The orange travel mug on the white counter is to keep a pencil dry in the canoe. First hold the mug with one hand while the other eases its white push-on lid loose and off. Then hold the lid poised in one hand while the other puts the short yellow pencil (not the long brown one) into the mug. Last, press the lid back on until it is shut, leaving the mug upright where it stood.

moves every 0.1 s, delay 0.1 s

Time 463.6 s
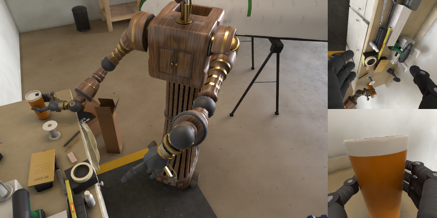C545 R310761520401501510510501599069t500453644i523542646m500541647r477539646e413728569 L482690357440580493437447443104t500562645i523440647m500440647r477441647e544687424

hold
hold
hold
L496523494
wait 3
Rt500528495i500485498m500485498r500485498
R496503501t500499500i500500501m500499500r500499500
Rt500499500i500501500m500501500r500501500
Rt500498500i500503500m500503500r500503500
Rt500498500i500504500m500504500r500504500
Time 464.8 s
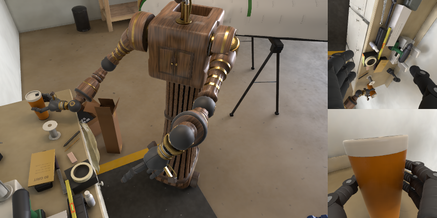C545 R310761520401501510510501599073t500451644i523543647m500542647r477541647e413728569 L482690357440580493437447443104t500562645i523440647m500440647r477441647e544687424

R497502501t500494500i500508500m500510500r500511500
R500502501t500485500i500515500m500516500r500518500
R506501501t500485501i500516500m500517500r500518500 L497523495
R514500500t500490501
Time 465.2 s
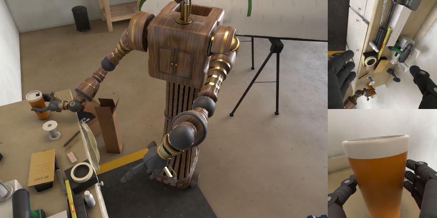C545 R311761520401501510510501599095t500442645i523555647m500555647r477555647e414728570 L482691357440580493437447443104t500562645i523440647m500440647r477441647e544687424

R521498499t500496500
R528493498
R532486497
R532478497
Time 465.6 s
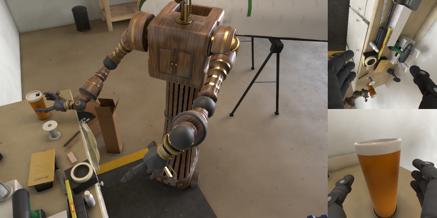C545 R321758519401501510510501599109t500436645i523563647m500563647r477563647e416728574 L482691357440580493437447443104t500562645i523440647m500440647r477441647e544687424

R531473497
R528473497
R523476496
R516483496
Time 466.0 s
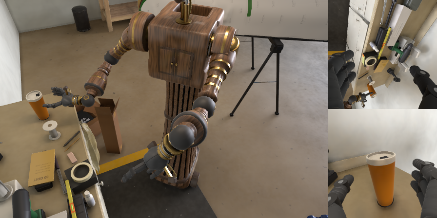C545 R336746517401501510510501599110t500436645i523563647m500563647r477563647e416724583 L482691357440580493437447443104t500562645i523440647m500440647r477441647e544687424

R509491497
R503497499
hold
hold
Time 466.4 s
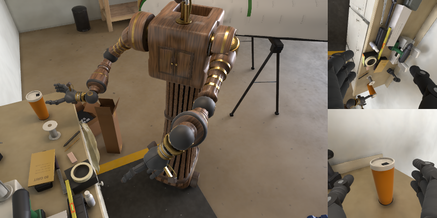C545 R341740517401501510510501599110t500435645i523563647m500563647r477563647e415721585 L482691357440580493437447443104t500562645i523440647m500440647r477441647e544687424

hold
R494508499
R489512499
R482518500
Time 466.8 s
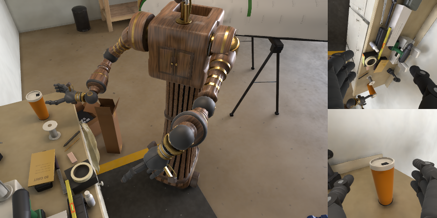C545 R340742517401501510510501599110t500435645i523563647m500563647r477563647e415722584 L482691357440580493437447443104t500562645i523440647m500440647r477441647e544687424

R475524500500501501500
R469529502
R466532503500501501500
R466529503
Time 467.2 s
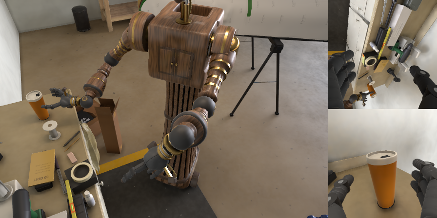C545 R330751517401500511511501599110t500435645i523563647m500563647r477563647e417726580 L482691357440580493437447443104t500562645i523440647m500440647r477441647e544687424

R468526504
R470520504 L497522494
R472514504
R476509503
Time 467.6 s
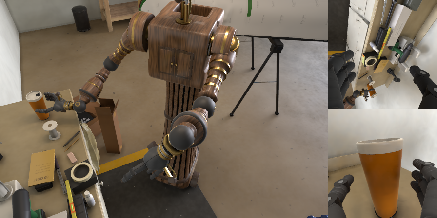C545 R316760519401500511511501599110t500435645i523563647m500563647r477563647e416729570 L482691357440580493437447443104t500562645i523440647m500440647r477441647e544687424

R480506503
R485504503
R489504502
hold
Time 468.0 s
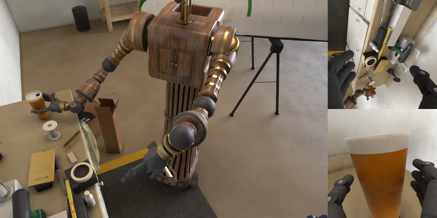C545 R311762519401500511511501599110t500435645i523563647m500563647r477563647e414729568 L482691357440580493437447443104t500562645i523440647m500440647r477441647e544687424

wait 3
Rt500505500i500497500m500496500r500496500
Rt500506500i500496500
Ri500496500m500496500r500496500
Ri500496500m500495500r500495500
Ri500496500
Rt500502500i500496500m500495500r500495500
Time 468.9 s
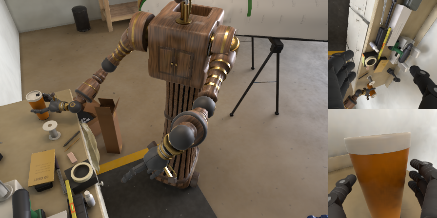C545 R311762519401500511511501599098t500441645i523558647m500557647r477556647e414729567 L482691357440580493437447443104t500562645i523440647m500440647r477441647e544687424

Rt500502500i500496500m500495500r500495500
Rt500503500i500496500m500495500r500495500
Rt500503500i500495500m500495500r500495500
Rt500504500i500495500m500495500r500495500
Rt500504500i500495500m500495500r500495500
Rt500504500i500495500m500495500r500495500
Rt500504500i500495500m500495500r500495500
